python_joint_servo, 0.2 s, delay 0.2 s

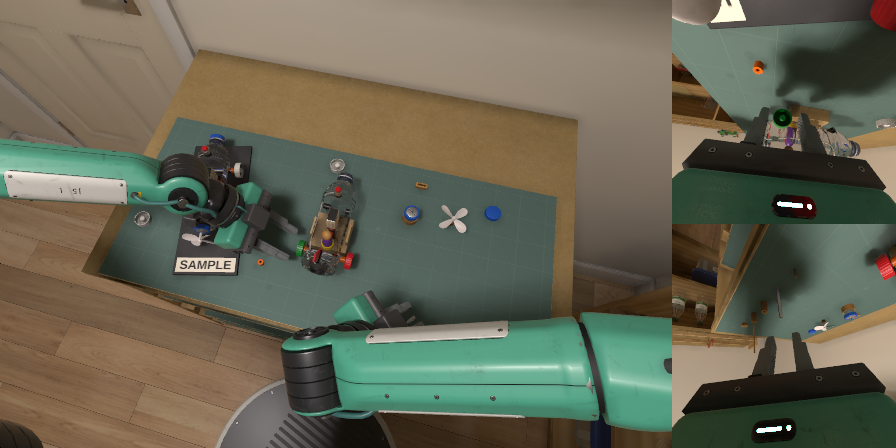R joints 96 -6 -116 119 -120 104 152, 426 29 118, 64 -29 -71, 41 91 0, 24. L joints 74 82 -105 125 -84 31 -42, 429 281 55, 21 -61 -77, 94 34 0, 42. Torso joints 699. Base. Camera 306 61 700, 29 24 -93, 58 -82 -3
right.servo_j([1.675, -0.096, -2.023, 2.084, -2.089, 1.814, 2.656])
right.gripper.move(0.024)
left.servo_j([1.292, 1.424, -1.841, 2.181, -1.458, 0.549, -0.725])
left.gripper.move(0.042)
torso.move(0.699)
base.move(0.000, 0.000, 0.000)

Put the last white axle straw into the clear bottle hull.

right.servo_j([1.631, -0.091, -2.084, 2.041, -2.148, 1.778, 2.655])
